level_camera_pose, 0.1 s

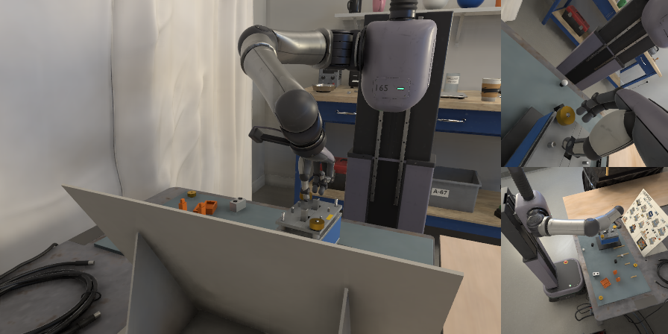R 124 269 670, 0 100 0, 62 0 79, 34, tips 13 16 105, 20 63 105, 5 62 105, -8 34 56. Base. Camera 1146, 0 31 95, 100 0 0
R531567418500600500562500579034t500500500i500500500m500500500r500500500 B500500500

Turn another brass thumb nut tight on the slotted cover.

R531565417499600500519500598034
